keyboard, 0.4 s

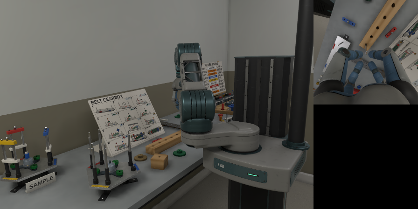R 128 303 1317, 0 100 0, -62 0 79, 28, tips 0 -24 157, 23 0 158, 0 24 157, -23 0 158. Base. Camera 492, -1 22 98, 100 4 0

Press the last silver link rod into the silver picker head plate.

> a1 f17 s1
